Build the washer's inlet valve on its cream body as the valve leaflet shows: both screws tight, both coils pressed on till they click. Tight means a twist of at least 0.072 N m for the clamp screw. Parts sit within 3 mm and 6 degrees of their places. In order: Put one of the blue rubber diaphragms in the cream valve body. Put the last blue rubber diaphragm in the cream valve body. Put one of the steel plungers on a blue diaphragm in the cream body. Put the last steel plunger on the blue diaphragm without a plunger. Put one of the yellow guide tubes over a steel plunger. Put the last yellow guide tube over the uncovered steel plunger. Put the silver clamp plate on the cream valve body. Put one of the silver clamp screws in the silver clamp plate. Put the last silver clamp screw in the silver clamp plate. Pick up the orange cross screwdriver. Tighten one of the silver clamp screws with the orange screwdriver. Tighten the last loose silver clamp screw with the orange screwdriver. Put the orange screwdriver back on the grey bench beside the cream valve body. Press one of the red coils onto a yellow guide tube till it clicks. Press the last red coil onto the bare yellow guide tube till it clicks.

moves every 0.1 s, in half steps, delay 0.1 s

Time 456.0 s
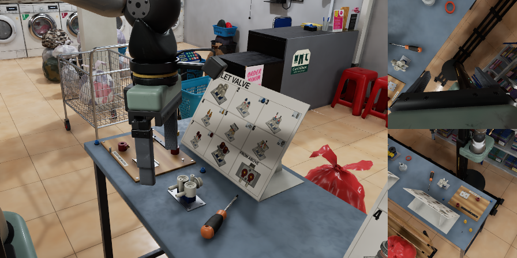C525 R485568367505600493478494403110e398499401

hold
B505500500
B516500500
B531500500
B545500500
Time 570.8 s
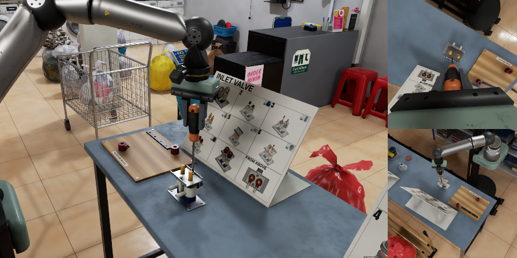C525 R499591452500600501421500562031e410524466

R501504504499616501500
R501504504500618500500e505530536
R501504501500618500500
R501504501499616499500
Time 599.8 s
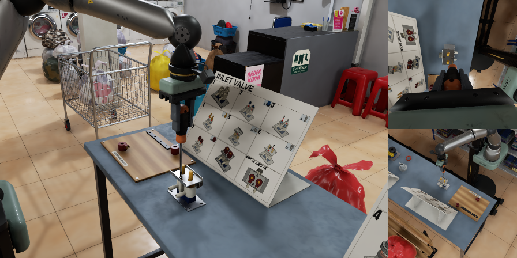C525 R491590447500600500431500428031e403513452

hold
hold
R500508500
R497514500
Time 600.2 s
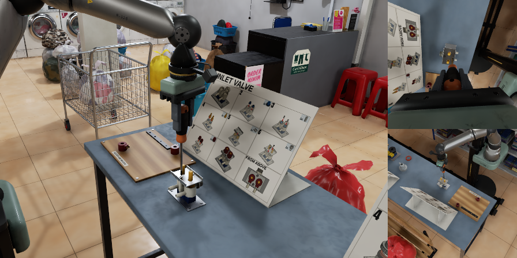C525 R492590447500600501434501425031e403512451

R497510500
R500506500
R500504500499500501500
hold
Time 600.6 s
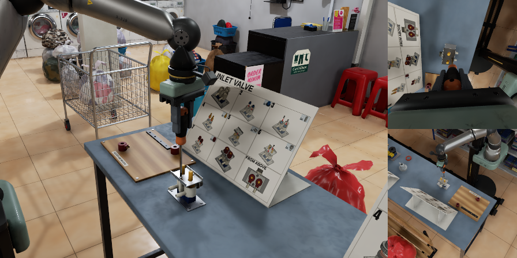C525 R491591447500600501434501425031e403512451

hold
R499504501500528500500
R499504501499558501500
R497504503499586501500e500512530
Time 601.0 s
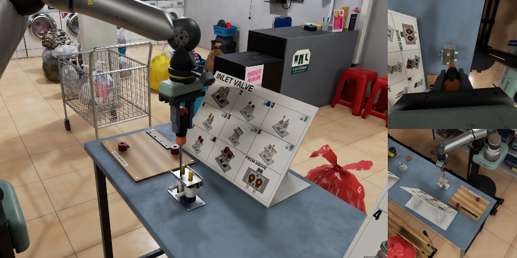C525 R491591447500600500419500441031e403513453

R497504503500606500500
R497504503500616500500
R499504501501618501500e505522539
R500504503501616501500
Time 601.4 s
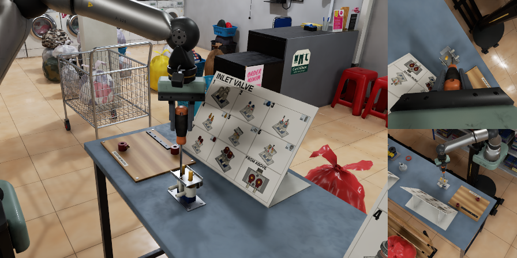C525 R491591447500600500402500522031e403516461

R500504503500616500500
R500506503500618500500e505526541
R500506503500618500500
R501504504500618500500
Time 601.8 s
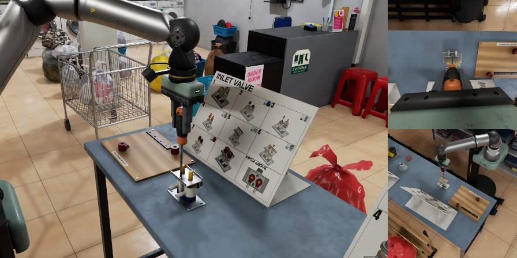C525 R491591447500600500446500584031e403520467

R501504501500618500500e509536540
R501504501500618500500
R501504501500616500500e510538539
R501504501500616500500
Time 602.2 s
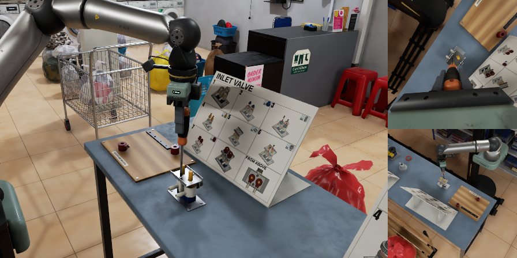C525 R491591447500600501542499591031e406529477

R501504501499618501500
R501504501497618500500e512542532
R501504501499618499500
R503504500497618500500e514544528
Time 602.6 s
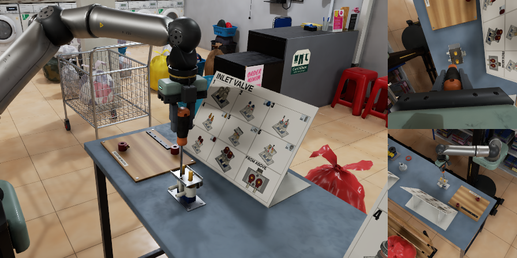C525 R491591448500600501597500524031e408537483

R501504499499618501500
R501504499499618501500e516546524
R500504500497614500500
R500504500497594500500
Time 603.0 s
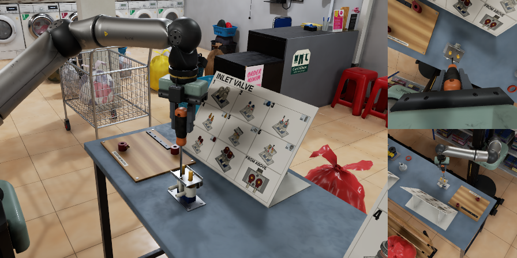C525 R491591448500600501580501440031e412546487

R500504500497568500500e508526512
R501496499499530501500
R503490500499488501500
R501490499500442500500e495480491
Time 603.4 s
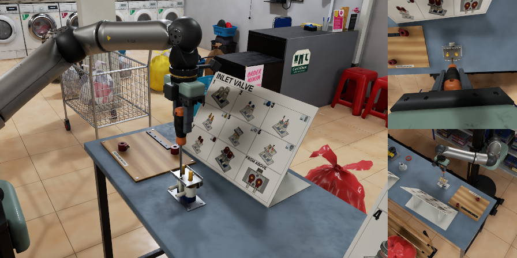C525 R492590447499600500563501423031e413548488

R500496500501404499500e489472488
R500500500501388499500
R500498500500386500500e484462482
R499498501500386500500
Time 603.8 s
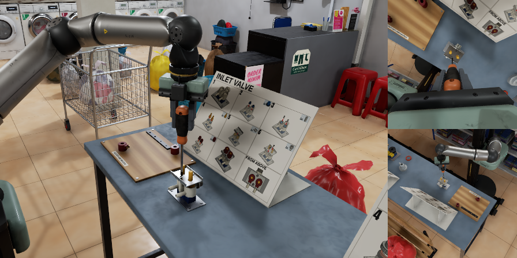C525 R492590447500600500600500492031e410540484

R499500501500386500500e486464481
R497498500501384499500
R499500501501384499500e487466474
R500498500500386500500
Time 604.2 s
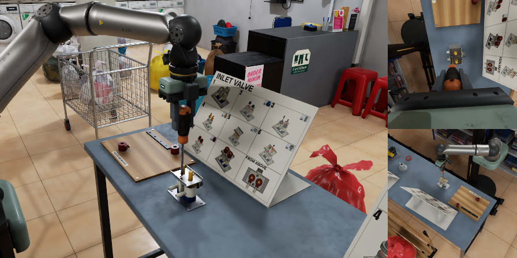C525 R491590448500600501569499573031e407532479

R500498500500386500500
R499498499500386500500e489464470
R499500499500386500500
R500500500500386500500e492470467
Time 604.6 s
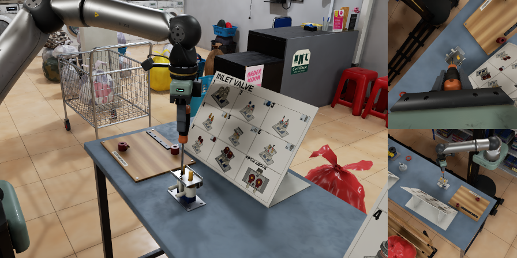C525 R491590448500600500487500599031e405524472

R499498499501386499500
R500500500501386499500
R500500500500384500500e495478464
R501498499500386500500
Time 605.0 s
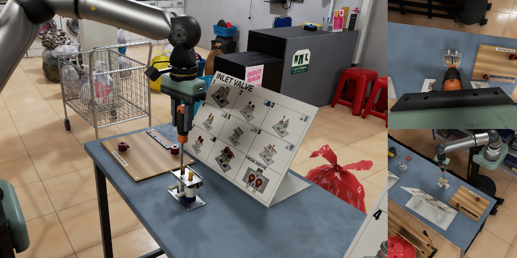C525 R491590447500600500415500552031e403518463

R501498499501386499500
R501498499501386499500e496482469
R500500500500386500500
R501500501500386500500
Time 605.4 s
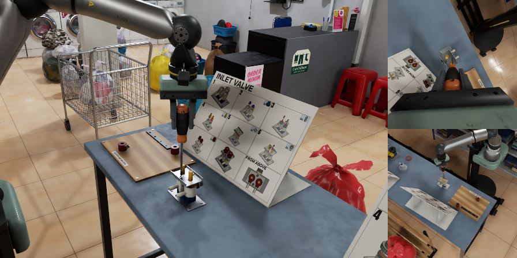C525 R491590447500600500406500467031e403514456

R500500497501394499500
R500498500501436499500
R499500501500478500500
hold
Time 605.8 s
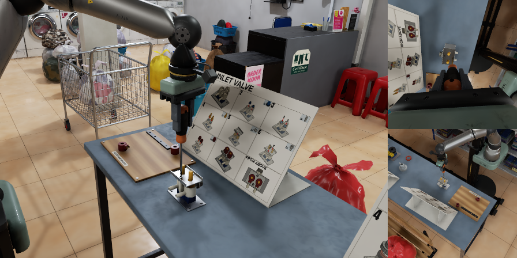C525 R492590447500600500434500425031e403512451

hold
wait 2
R501506499
R503514500
hold
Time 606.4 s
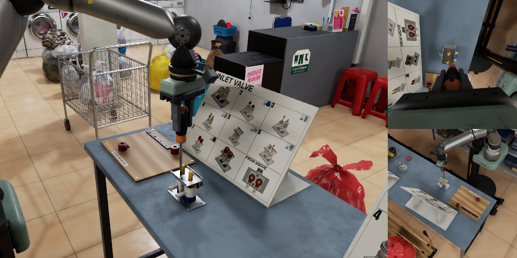C525 R492590447500600500434500425031e403512451

R500506500
hold
hold
R499504501500526500500e496504514
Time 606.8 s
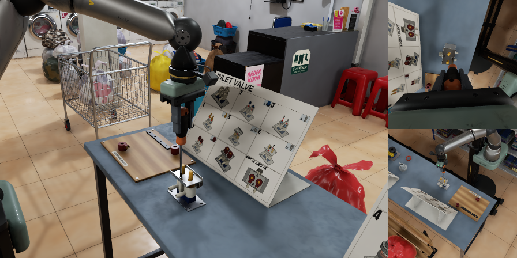C525 R492591447500600501434500425031e404513451

R496504501500558500500
R496504501499586501500
R497506503499606501500
R497506503499616501500e501518537
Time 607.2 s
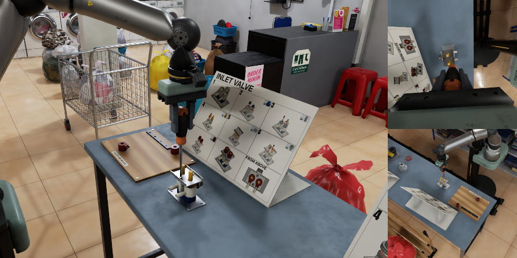C525 R491591447500600500406500466031e403514456

R497504503500618500500
R499506501501618501500e503522540
R500506503501618501500
R501506504499618501500
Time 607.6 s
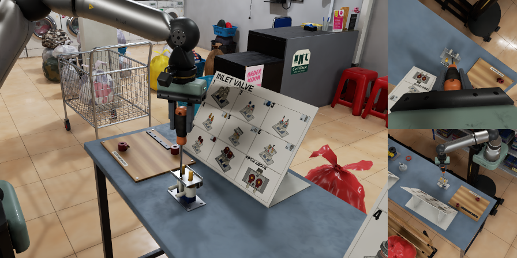C525 R491591447500600501415500552031e403519465

R500506503500616500500e506530543
R500506503500616500500
R500504503500618500500
R500506503500618500500e509538540
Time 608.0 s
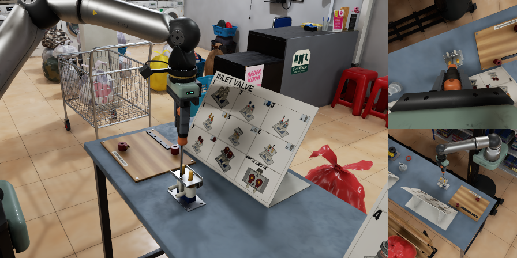C525 R491591447500600501476499597031e404523471

R501506501500616500500
R503504503499618501500
R501504501499618501500e512542535
R501504501499618499500
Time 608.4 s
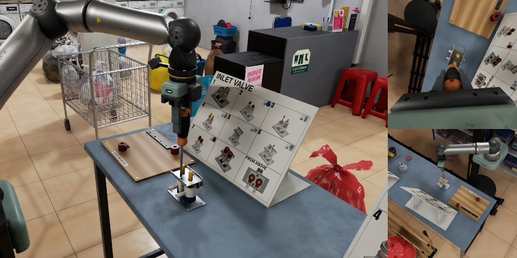C525 R491591448499600501570500572031e407533480

R501504501497618500500e511542530
R503504500497616500500
R501504499497616500500e514542525
R500504497499616499500
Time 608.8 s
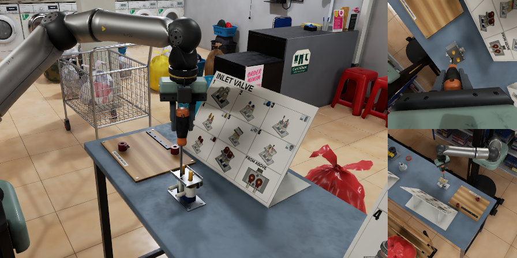C525 R491591448499600501600501490031e410542486

R500504500497614500500e513542521
R500504500499596501500
R500504500499568501500
R501496499500528500500
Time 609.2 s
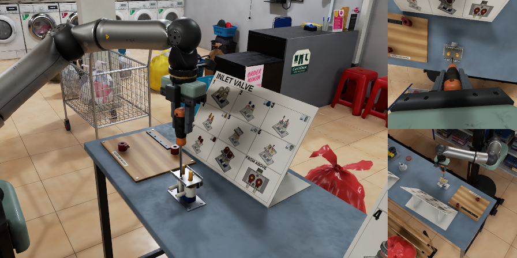C525 R491591447500600501565501424031e412548488

R501490499500488500500e501500499
R501490499499442499500e495486494
R501496501499404499500e488470489
R500498503500388500500
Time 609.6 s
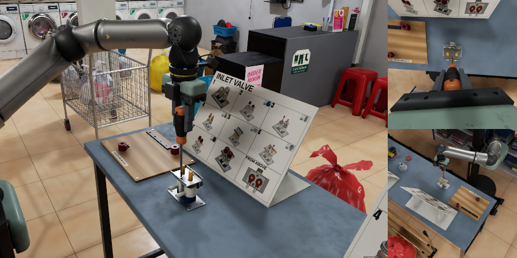C525 R492590447500600500581500441031e411545487

R499500501500386500500e487464482
R499500501500386500500
R499498501500386500500e486464478
R500498500500384500500
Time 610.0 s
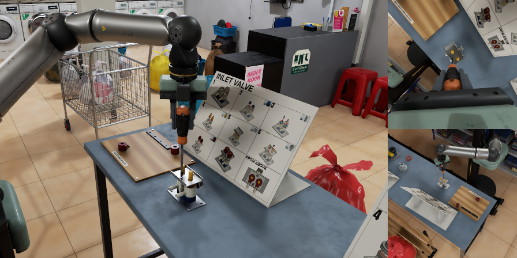C525 R492590448500600500597500525031e408536482

R500500500500384500500e487464474
R499498499500386500500
R497498500500386500500e489464470
R499498499500386500500
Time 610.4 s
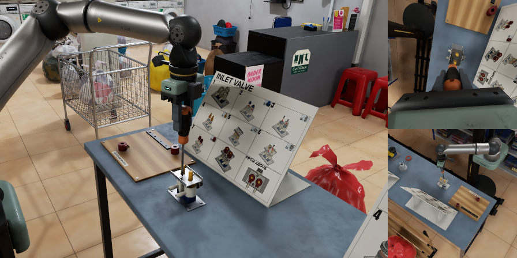C525 R491590448500600500541500591031e405528476

R500500500500386500500e492468467
R499500499503386500500
R500500500500386500500e494472463
R500498497500386500500
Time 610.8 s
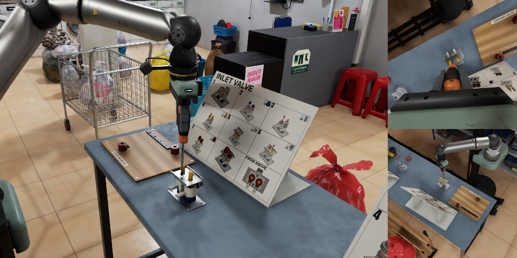C525 R491590447500600501456499590031e404521468

R500498500500384500500e496476466
R501498499501386499500
R500500500501386499500
R500500500501386499500e498484467
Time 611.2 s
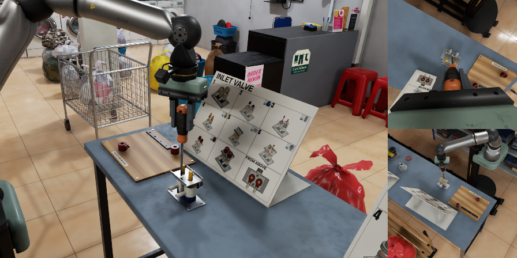C525 R491590447500600500405500533031e403517461

R500500500500386500500
R501500501500386500500
R501498499501394499500
R501498499501434499500
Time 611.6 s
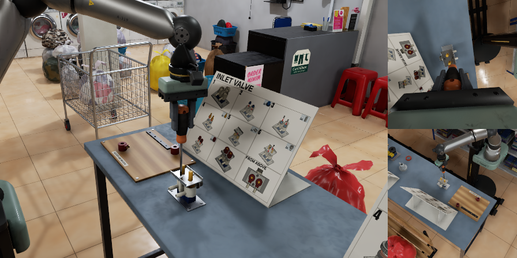C525 R492590447500600500421500439031e403513452

R500500500500478500500
hold
R500500500500500500500
hold
